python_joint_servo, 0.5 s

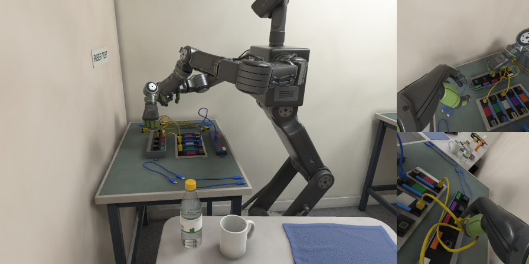R joints 62 17 -54 50 88 -78 -67, 573 -88 84, -5 0 -100, 3 100 0, 0, tips 14 38 124, 16 58 126, 7 45 63, -10 43 56, -22 41 51. L joints 95 50 -85 111 -102 65 -104, 493 107 285, -13 -42 -90, -99 -1 15, 28, tips 14 -25 125, 24 -68 126, 7 -68 125, -10 -40 66, -21 -39 60. Torso joints 456. Base. Camera 500 1186 553, -10 -93 -35, -99 11 -1
right.servo_j([1.089, 0.303, -0.943, 0.877, 1.535, -1.368, -1.162])
right.gripper.move(0.000)
right.move_thumb(0.014, 0.038, 0.124)
right.move_index(0.016, 0.058, 0.126)
right.move_middle(0.007, 0.045, 0.063)
right.move_ring(-0.010, 0.043, 0.056)
right.move_little(-0.022, 0.041, 0.051)
left.servo_j([1.658, 0.865, -1.488, 1.942, -1.777, 1.137, -1.819])
left.gripper.move(0.028)
left.move_thumb(0.014, -0.025, 0.125)
left.move_index(0.024, -0.068, 0.126)
left.move_middle(0.007, -0.068, 0.125)
left.move_ring(-0.010, -0.040, 0.066)
left.move_little(-0.021, -0.039, 0.060)
torso.move(0.456)
base.move(0.000, 0.000, 0.000)

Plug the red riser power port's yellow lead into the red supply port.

right.servo_j([1.075, 0.300, -0.948, 0.855, 1.528, -1.361, -1.183])
right.move_thumb(0.019, 0.068, 0.109)
right.move_index(0.022, 0.025, 0.109)
right.move_middle(0.007, 0.045, 0.062)
right.move_little(-0.022, 0.041, 0.050)
left.servo_j([1.658, 0.862, -1.488, 1.938, -1.776, 1.138, -1.821])
left.gripper.move(0.029)
left.move_thumb(0.015, -0.024, 0.125)
left.move_little(-0.022, -0.039, 0.059)
